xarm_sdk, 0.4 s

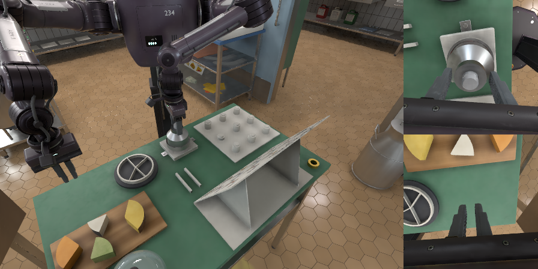R 546 -321 1010, 1 0 -100, 39 -92 1, 13. L 335 13 953, 0 0 -100, -98 -18 0, 59. Base. Camera 1006 -48 1505, -73 18 -67, 24 97 0
right.set_servo_cartesian([546.3, -321.2, 1010.2, 179.6, -0.3, 22.7])
right.set_gripper_position(100)
left.set_servo_cartesian([334.6, 13.2, 952.9, -179.8, 0.2, -79.8])
left.set_gripper_position(460)
base.move(0.0, 0.0, 0.0)

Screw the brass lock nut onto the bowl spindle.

right.set_servo_cartesian([546.2, -321.2, 1010.2, 179.6, -0.4, 22.7])
left.set_servo_cartesian([337.9, 28.8, 988.3, -180.1, -0.4, -79.3])
left.set_gripper_position(429)
